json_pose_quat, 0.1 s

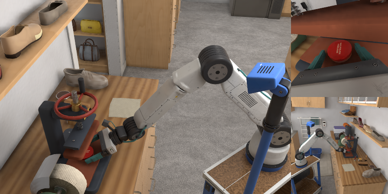R 650 653 60, 32 87 -37, 94 -35 0, 93. Camera -213 963 1024, 65 -46 -61, -58 -81 0
{"arm": {"position": [0.650, 0.653, 0.060], "rotation": [0.320, -0.679, -0.474, -0.460], "gripper": 0.093}}

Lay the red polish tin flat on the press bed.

{"arm": {"position": [0.651, 0.626, 0.073], "rotation": [0.317, -0.682, -0.478, -0.454]}}
